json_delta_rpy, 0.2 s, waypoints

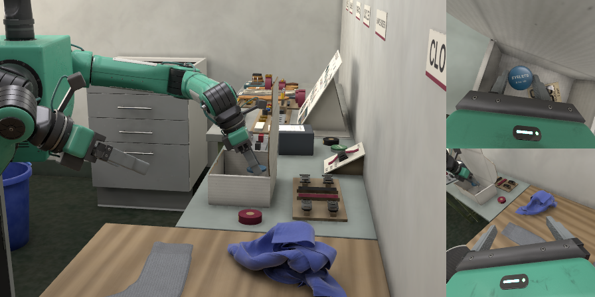R 386 -571 218, 78 36 -51, 49 -86 14, 110. L 663 -83 52, 47 -1 -88, -4 -100 0, 52. Base. Camera 512 -1534 513, 4 96 -27, 100 -4 0

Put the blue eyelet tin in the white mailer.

{"right": {"position": {"x": -0.1, "y": 0.1, "z": 0.1}, "rotation": {"roll": -0.1, "pitch": -0.1, "yaw": 0.0}}, "left": {"position": {"x": 0.0, "y": -0.5, "z": -21.4}, "rotation": {"roll": -0.1, "pitch": 0.0, "yaw": -0.1}, "grip": 0.44}, "base": {"forward": 0.0, "left": -0.1, "turn_left": 0.0}}
